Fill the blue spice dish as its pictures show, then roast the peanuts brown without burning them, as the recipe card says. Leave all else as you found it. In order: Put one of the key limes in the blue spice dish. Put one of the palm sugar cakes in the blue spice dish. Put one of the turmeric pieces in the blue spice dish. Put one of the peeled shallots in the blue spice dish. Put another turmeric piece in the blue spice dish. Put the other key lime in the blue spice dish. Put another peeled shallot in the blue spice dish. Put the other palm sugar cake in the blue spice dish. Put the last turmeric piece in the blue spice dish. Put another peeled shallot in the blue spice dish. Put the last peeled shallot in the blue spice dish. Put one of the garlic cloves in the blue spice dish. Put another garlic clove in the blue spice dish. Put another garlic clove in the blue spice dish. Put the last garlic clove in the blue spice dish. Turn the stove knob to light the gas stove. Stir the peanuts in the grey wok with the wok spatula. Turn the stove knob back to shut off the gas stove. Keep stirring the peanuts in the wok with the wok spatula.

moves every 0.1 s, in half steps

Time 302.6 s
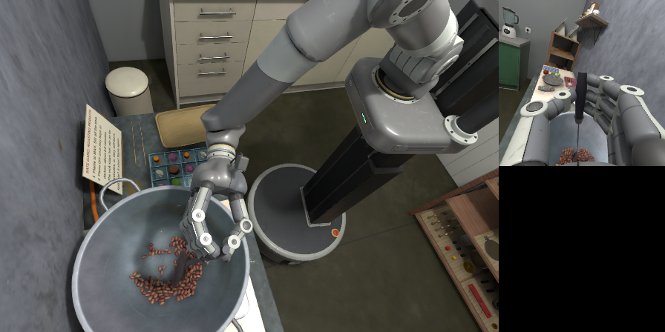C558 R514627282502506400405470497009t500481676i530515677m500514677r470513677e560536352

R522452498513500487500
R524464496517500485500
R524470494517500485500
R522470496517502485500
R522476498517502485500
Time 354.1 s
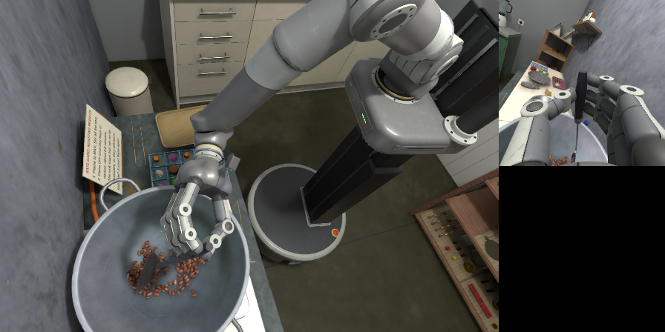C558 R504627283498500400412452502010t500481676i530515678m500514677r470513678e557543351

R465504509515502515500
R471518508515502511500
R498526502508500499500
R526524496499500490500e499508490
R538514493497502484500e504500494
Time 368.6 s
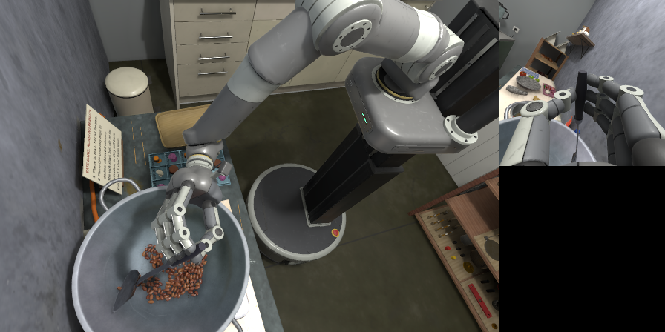C558 R501630281499483401416447510010t500481676i530514677m500514677r470513677e548554355

hold
hold
R516510501502500494500
R530518502505500486500
R538512499507500481500e515482487
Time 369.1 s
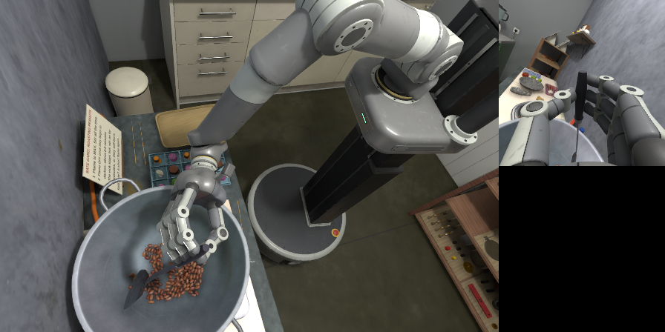C558 R504632281498485401413451509010t500481676i530515677m500514677r470513677e548553355

R536498499507498483500
R534490502505496484500
R532484502505496484500
R530472500505496484500
R528460496507496483500
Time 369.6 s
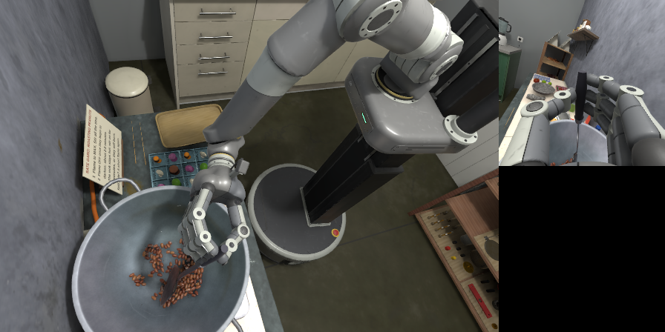C558 R513629281498491400406466505010t500481676i530514677m500514677r470513677e554544354

R526454496507498485500e540444497
R526456498507498485500e542446497
R528460496509498483500
R528466496509498481500
R526480496509498483500
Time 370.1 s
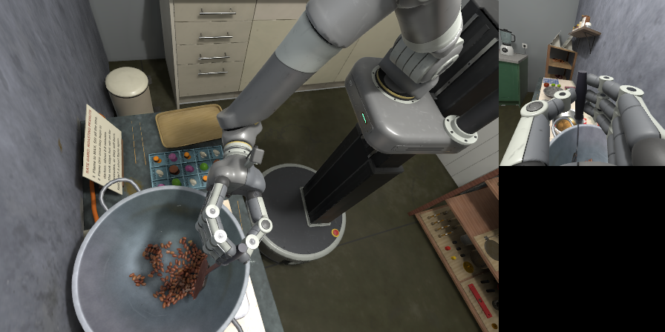C558 R521618280499499400402482501010t500481676i530514677m500514677r470513678e565530354

R520498495507498487500
R498526498506500500500
R474550504505500514500
R464550507503500520500e474544480
R463536509503500520500
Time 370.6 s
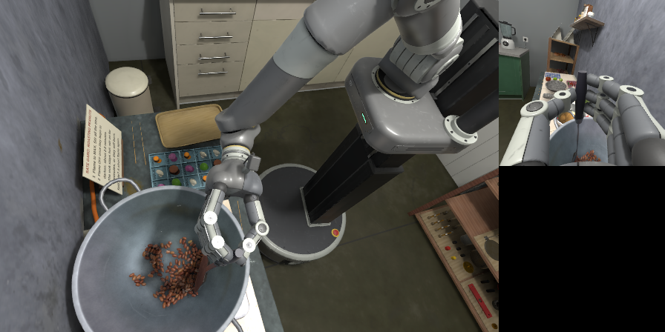C558 R519626280499505400402479500010t500481676i530514677m500514677r470513678e563534351

R466526506504500522500
R465520509504500522500
R463514509503502520500
R464504507505502518500
R472484506513500513500e523484486
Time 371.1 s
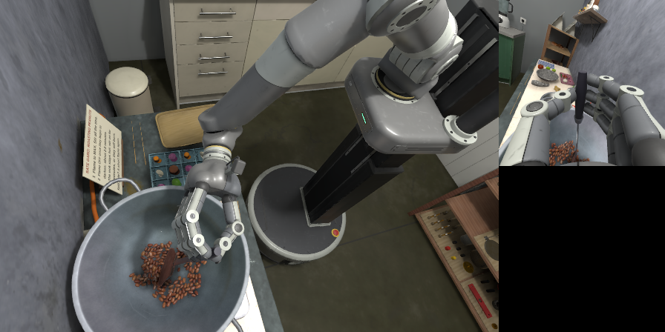C558 R509631282498508400408461499010t500481676i530514677m500514677r470513678e560539349

R478468508521500509500
R483470509527500508500
R479484512529498508500
R475500514527498508500
R479512514523498508500
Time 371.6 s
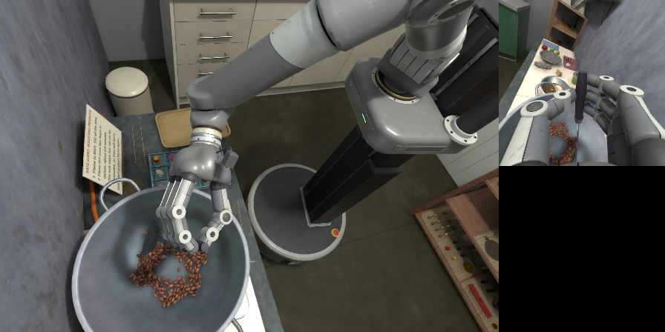C558 R502627285498531405411455488010t500481676i530514677m500514677r470513678e569532345

R504522504508502499500
R525526490495504488500e495512490
R535518485489504485500
R535506485489504485500
R533494490489504485500
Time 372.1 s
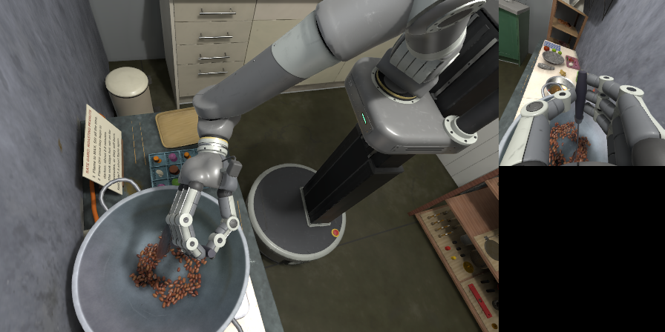C558 R508631283498529404407464491010t500481676i530514677m500514677r470513678e569533344

R535486491489504485500
R531476492487502487500
R525466492483502489500
R520464497479500491500e489494519
R518466499475500494500e481504519
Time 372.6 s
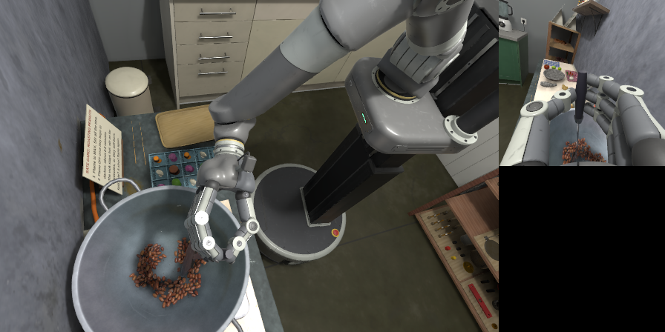C558 R516624281499514401403474498010t500481676i530514677m500514677r470513678e568530349

R518476499473500494500r500486494e470514522
R520482497471498494500e462522525
R520484497470498494500e460528525
R518484497471498494500e462530523
R518488497473498494500e462532523
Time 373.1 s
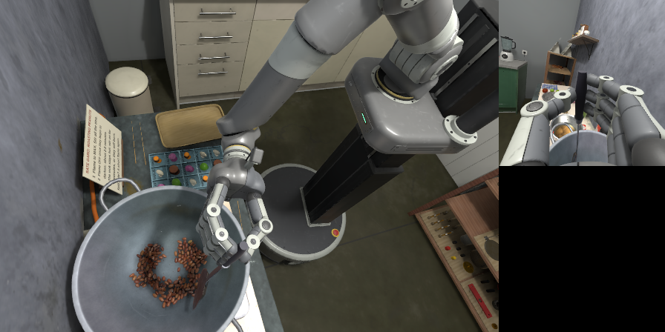C558 R521618280499488401402480503010t500481676i530514677m500514677r470513678e559535355

R518494495476498496500e463536519
R510496497484498497500
R502498500
hold
hold
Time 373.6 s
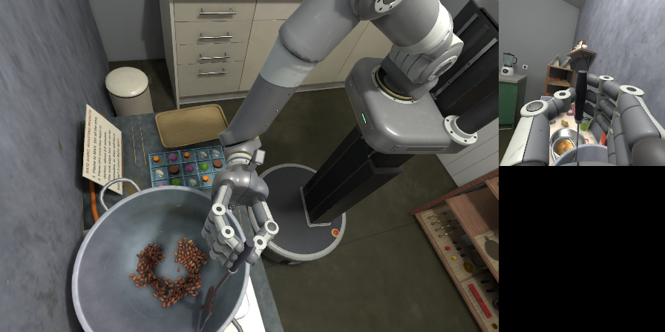C558 R523617279500476403402483504010t500481676i530514677m500514677r470513677e554540358

hold
hold
hold
R488530501505504508500
R472558500509508513500
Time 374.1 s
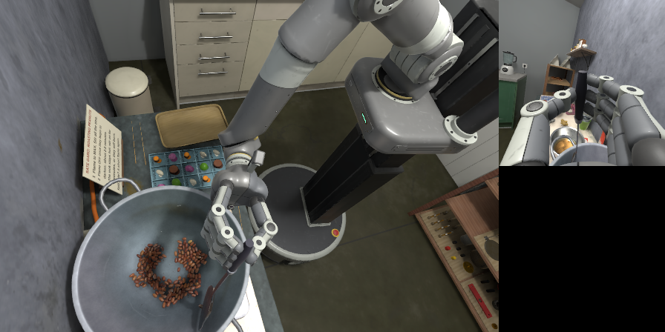C558 R522619280499478402402481505010t500481676i530514677m500514677r470513678e554541357

R464556503509508515500
R466538506511506517500e498522478
R469526508511504517500e506510475
R466518504511504517500
R464514505513504517500
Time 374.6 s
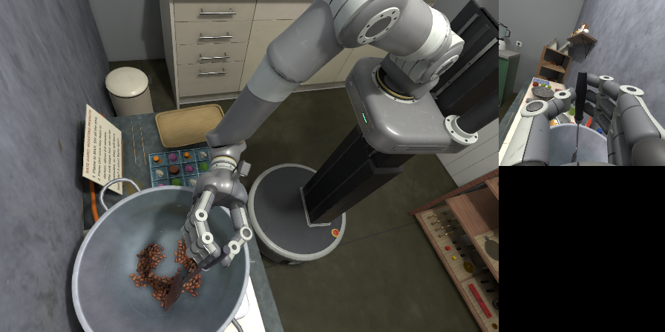C558 R512630281497487401407465507010t500481676i530515677m500514677r470513677e552548352

R466506506513504515500
R470484506513504513500
R472466506513504513500
R473470508515502515500
R469488510517502515500
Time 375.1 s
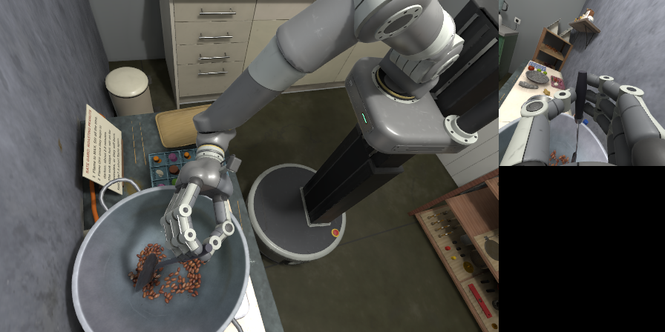C558 R504627282496500400412452504010t500481676i530514677m500514677r470513677e558542349

R467506508517502513500e517498479
R473520508515502511500
R498526500508500501500
R524524496499500488500
R536514493497502482500
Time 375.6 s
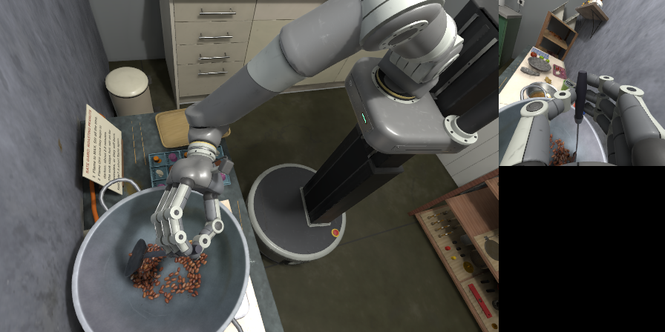C558 R501632283495509401414450499010t500481676i530514677m500514677r470513677e559543346

R538502493497502484500
R538494493497500484500
R536492493497498482500
R534488494497498482500e512486499
R532482496497500482500
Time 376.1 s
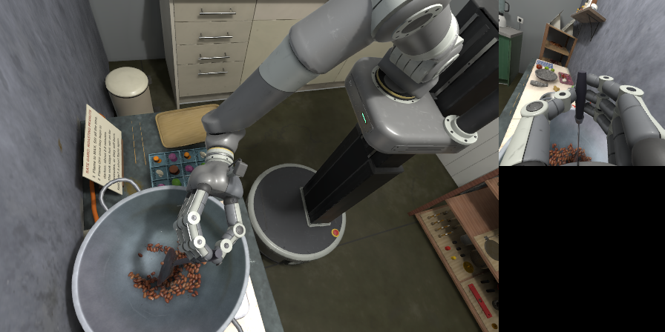C558 R511631281496507400406465501010t500481676i530514677m500514677r470514678e561539347

R528464494501500484500
R524448496507500485500
R522452496513500485500
R524464496517500485500
R524470494519500483500e558452498
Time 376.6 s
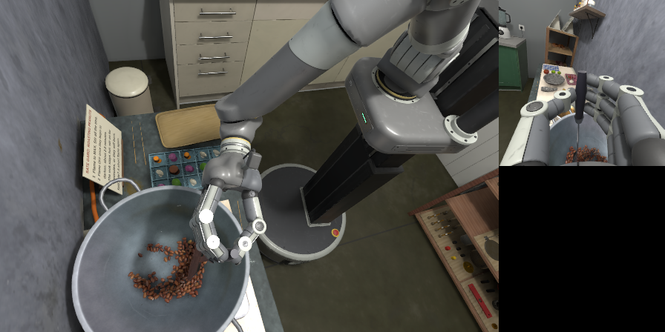C558 R518620280497516401402479500010t500481676i530514677m500514677r470513678e573526349

R522470494517502483500
R522476496517502485500
R518490499515502487500
R496524502508500499500
R476556504499496514500
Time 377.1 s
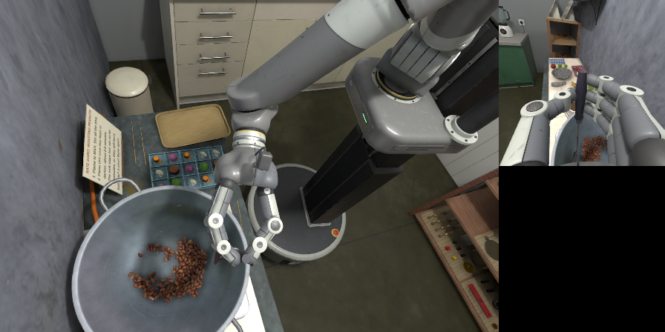C558 R522618279498529404400490499010t500481676i530514677m500514677r470513678e582519348

R464558507495494520500e452554475
R465542509495496520500e463546481
R469528510497496520500e467536488
R471522510497496520500e469532492
R465518509495498520500e472530496
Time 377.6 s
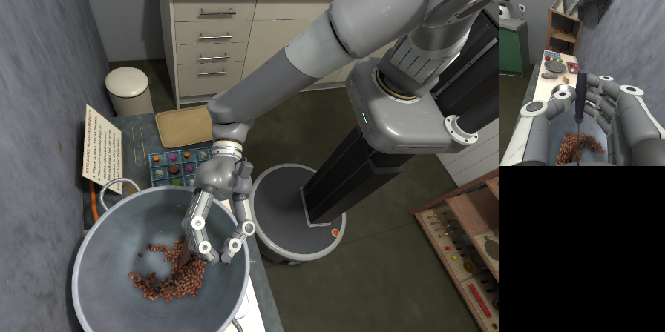C558 R513630281497525403404471495010t500481676i530514677m500514677r470513678e571531344

R466510506493498519500e474528502
R476486506487500515500e477516512
R486470503481500513500
R488478501475500514500
R486496499473500512500
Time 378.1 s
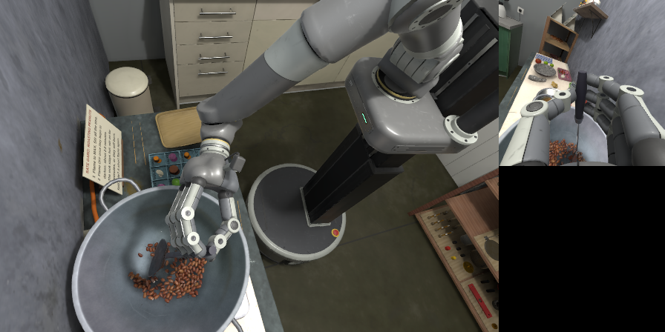C558 R507626282495510401410457500010t500481676i530514677m500514677r470513678e563537348

R482504497471500512500
R484506495471500514500
R485514493473502514500
R485520491477502512500
R490514495486502507500
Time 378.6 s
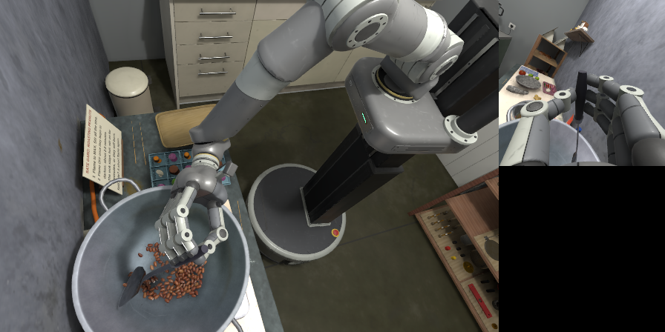C558 R502629280495484401415448513010t500481676i530514677m500514677r470513677e550552354

hold
R502498502498500500500
R502500502
hold
hold
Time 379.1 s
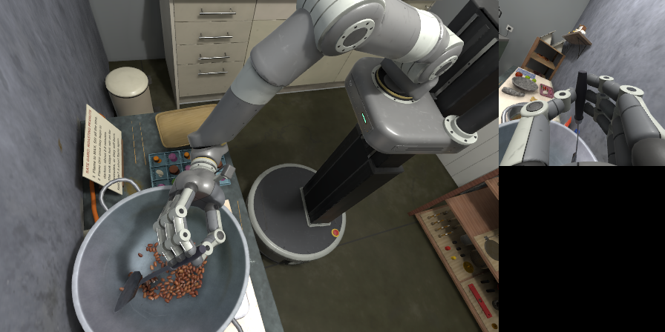C558 R501630280495482402416448514010t500481676i530514677m500514677r470513677e548554354

R502498500500500502500
hold
R504502502500500498500e504500494
R520512503503498490500
R536518501507496483500
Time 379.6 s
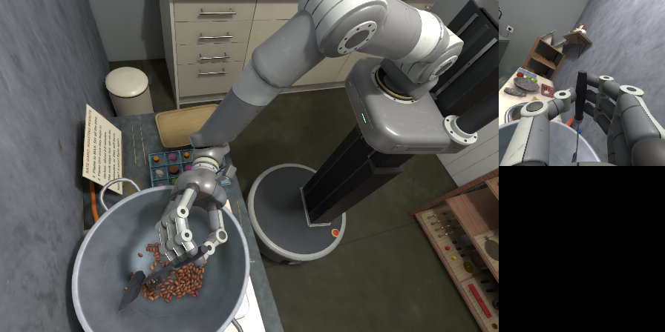C558 R503631281495483402414451513010t500481676i530514677m500514677r470513677e549553353

R540506501507496481500
R538492501507496479500
R538482499507494479500
R536472497509494481500e531454492
R530454498509496483500e542440495
